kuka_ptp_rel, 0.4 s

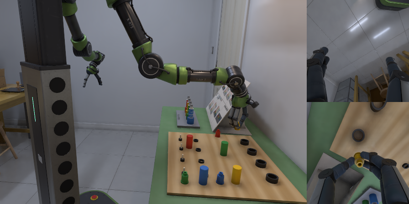R joints 48 19 71 26 -58 137, 486 -611 84, 0 0 -100, -98 22 0, 11, tips 0 -14 144, 12 14 146, -12 14 146. L joints 41 32 53 -28 -115 -46, 442 592 99, 0 0 -100, -100 0 0, 126, tips 0 75 145, 12 -74 147, -12 -74 147. Torso joints 765. Base. Camera -451 -983 433, 69 68 -26, 70 -71 2

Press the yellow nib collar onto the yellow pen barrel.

R: PTP_REL {A1 -2.34, A2 -7.00, A3 20.06, A4 -1.40, A5 -12.64, A6 3.89}
R: GRIP(0.0)
R: SET_thumb({thumb_x 0.0, thumb_y 1.1, thumb_z -1.0})
R: SET_index({index_x 0.0, index_y -2.1, index_z -1.1})
R: SET_middle({middle_x 0.0, middle_y -1.0, middle_z -1.0})
